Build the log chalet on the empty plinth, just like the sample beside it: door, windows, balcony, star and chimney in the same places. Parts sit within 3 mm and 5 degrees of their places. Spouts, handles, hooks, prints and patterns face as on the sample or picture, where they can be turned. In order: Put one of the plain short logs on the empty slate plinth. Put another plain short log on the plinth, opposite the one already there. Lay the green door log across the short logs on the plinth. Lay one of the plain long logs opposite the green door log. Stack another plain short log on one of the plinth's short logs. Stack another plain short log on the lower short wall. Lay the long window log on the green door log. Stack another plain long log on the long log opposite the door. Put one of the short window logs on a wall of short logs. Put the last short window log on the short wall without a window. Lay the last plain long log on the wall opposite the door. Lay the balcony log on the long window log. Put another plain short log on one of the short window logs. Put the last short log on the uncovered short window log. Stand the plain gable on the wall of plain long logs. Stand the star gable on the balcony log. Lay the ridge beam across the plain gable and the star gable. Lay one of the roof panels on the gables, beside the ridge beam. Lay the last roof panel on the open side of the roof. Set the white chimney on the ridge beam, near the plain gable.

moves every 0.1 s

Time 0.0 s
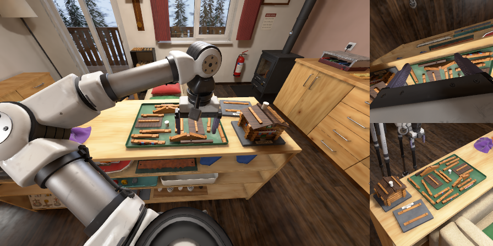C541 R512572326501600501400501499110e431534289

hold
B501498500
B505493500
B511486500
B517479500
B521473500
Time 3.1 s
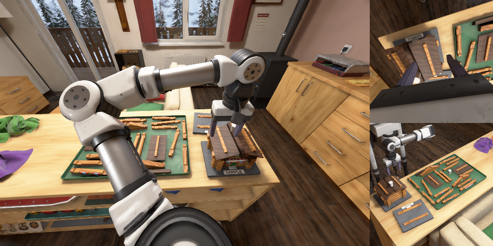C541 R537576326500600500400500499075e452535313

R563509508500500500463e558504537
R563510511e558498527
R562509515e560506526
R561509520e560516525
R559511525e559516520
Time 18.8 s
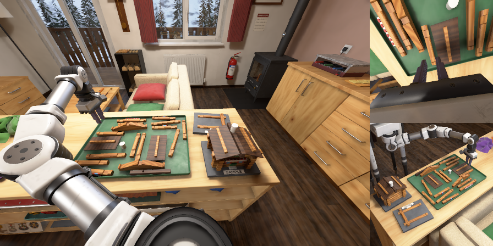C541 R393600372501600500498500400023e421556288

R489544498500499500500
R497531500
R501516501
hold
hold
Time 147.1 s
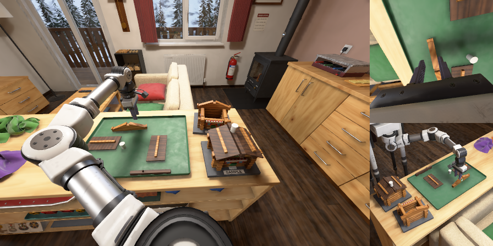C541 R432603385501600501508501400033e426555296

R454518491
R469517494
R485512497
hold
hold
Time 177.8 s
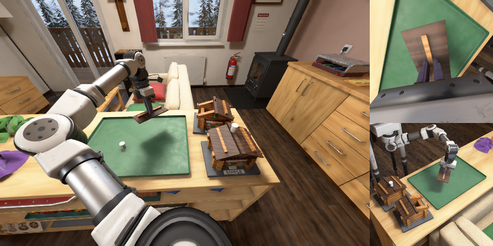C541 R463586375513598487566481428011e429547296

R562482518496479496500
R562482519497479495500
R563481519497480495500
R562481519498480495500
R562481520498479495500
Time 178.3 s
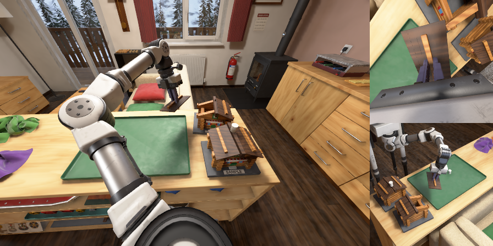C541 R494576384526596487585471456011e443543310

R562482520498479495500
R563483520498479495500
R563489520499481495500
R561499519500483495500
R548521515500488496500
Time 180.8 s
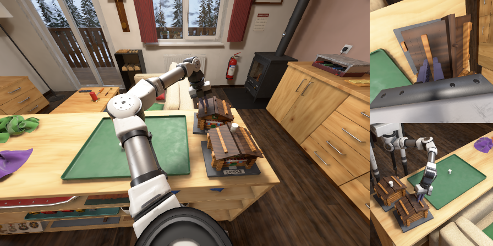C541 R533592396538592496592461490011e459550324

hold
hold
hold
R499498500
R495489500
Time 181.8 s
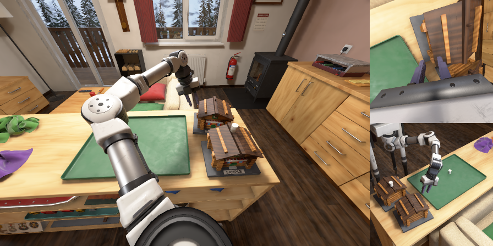C541 R513586390535594496593465489038e449546316

R442512474501502506500
R443513474501502507500
R442513473500502507500
R443514473500502507500
R442514473500502507500
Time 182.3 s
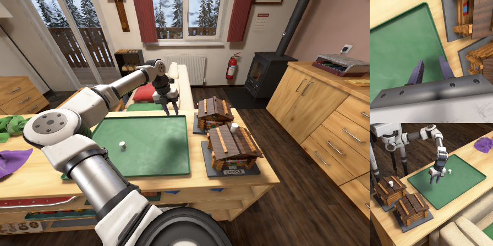C541 R484593377524597497596476485039e432546299

R443514474501502507500
R443513474501502507500
R443514474501502507500
R443514474500502507500
R443514474501502507500
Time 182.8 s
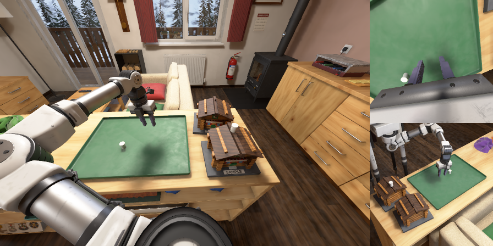C541 R455600364512599499598488481039e421546281

R442514474501502507500
R443514474501502507500
R444515475501502506500
R448516477501501505500
R460518481500501504500
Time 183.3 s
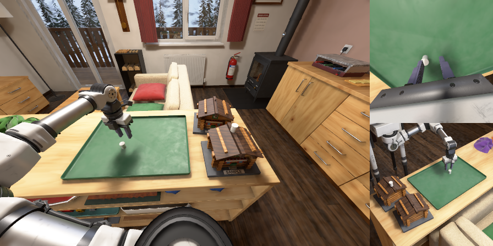C541 R427607352501600501598499479039e415549263

R474517487
R488511494
hold
hold
hold
R500507501501500500500
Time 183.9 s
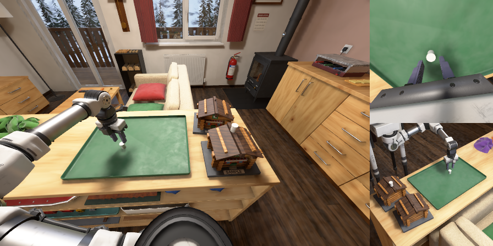C541 R423611350500600500598500478039e414551259

R500514502
R500518501
R500518501
R500516500
R500513500500500500478
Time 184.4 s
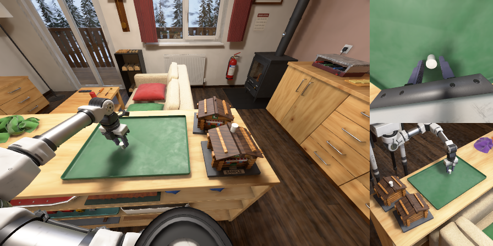C541 R423619351500600501598500478039e413554260

R500508500
R500505500
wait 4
R500500500500500500492
hold
hold
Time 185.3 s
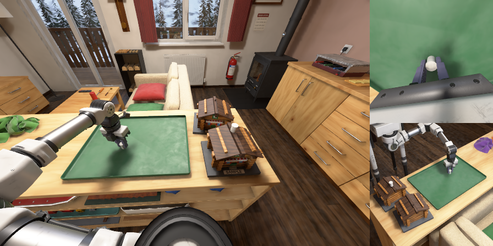C541 R423621351500600501598500478024e413556260

R501487500
R505474502
R520464509
R538465517
R552471523500501500500
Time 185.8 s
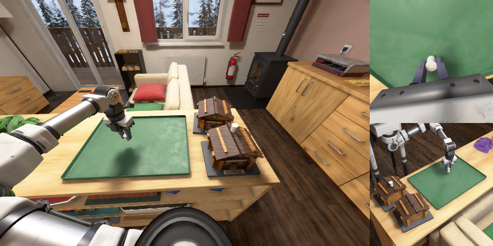C541 R433608355500600501598500478024e415549263

R557477524500502500500
R559481525500503500500
R559483526500503500500
R559483526
R559483526500502499500
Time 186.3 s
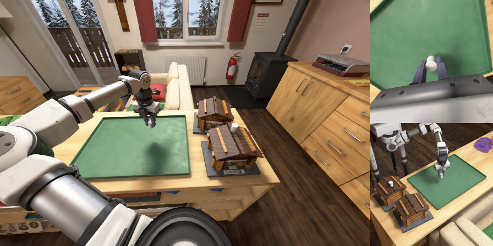C541 R463598367500600501597500474024e423543282

R559482526500502499500e524495542
R559482526500503500500e525506546
R559483526e529507546
R559484526500502500500
R559483525500502500500
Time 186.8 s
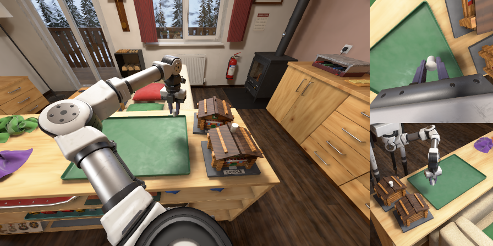C541 R492590379501600500595499470024e437543304

R560482525500503500500
R560483526501503500500
R559483526501502500500
R559483526501502500500
R559483526500502500500
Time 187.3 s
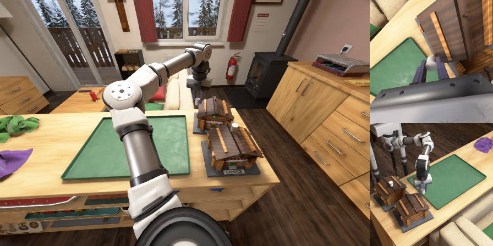C541 R519582390501600500594499467024e462539322

R559484526500503500500
R557487524
R546494520
R533501514
R516504508
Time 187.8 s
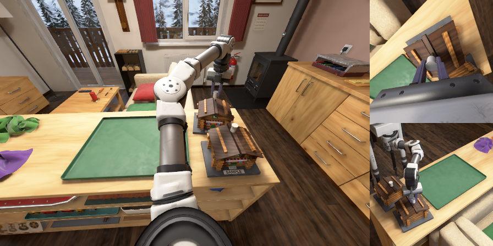C541 R546578401501600499593499464024e491541331

hold
hold
hold
hold
R500504500501500499500
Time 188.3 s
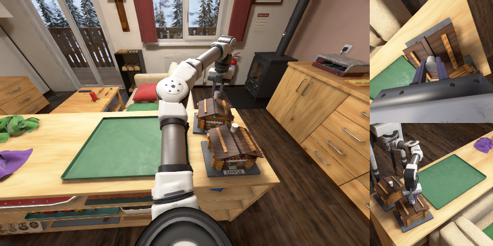C541 R546578401501600500593499464024e492541331

R500508500
R500511500
R500510500
R500509500
R500508500
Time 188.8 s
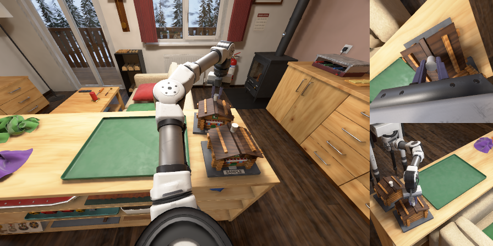C541 R546583401502600501593499464024e490543331

R500507500
R500506500
hold
hold
R500502500500501500514
hold
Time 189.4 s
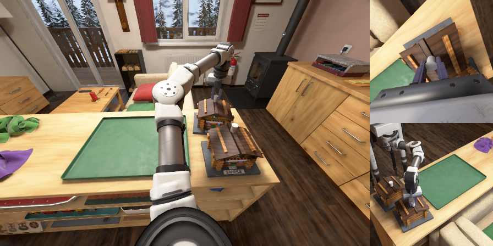C541 R546584401502600501593499464024e489544332

hold
hold
hold
hold
R500498500
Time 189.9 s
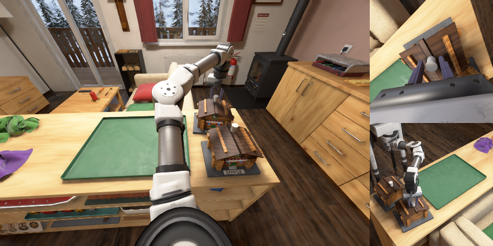C541 R546585401502600501593499464038e489544332

R500490500
R500478500500500500540
R500464499500500500540
R499456495500500500528
R496457484
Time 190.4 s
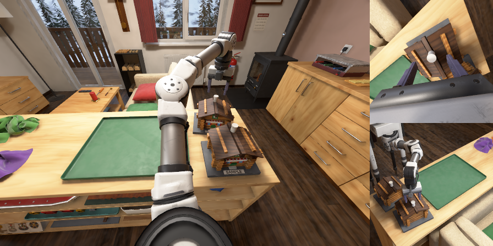C541 R546572400502600501593499464081e493539330

R493464474
R491476472
R493486477
R496495486
hold
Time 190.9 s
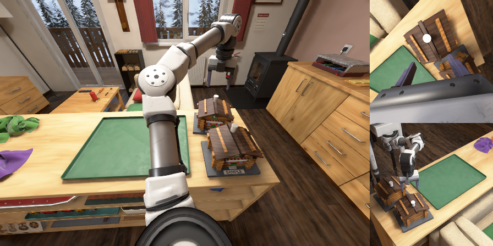C541 R543561389502600501593499463080e484531325

hold
hold
hold
hold
hold
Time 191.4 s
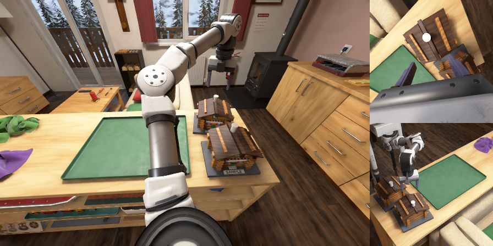C541 R543561389502600501593499463080e484531325

hold
hold
hold
hold
hold
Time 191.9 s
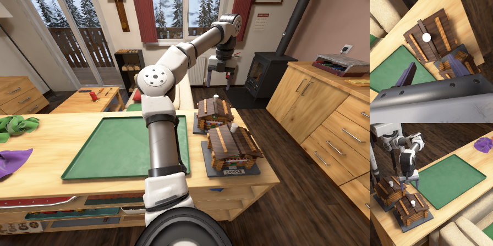C541 R543561389502600501593499463080e484531325

done
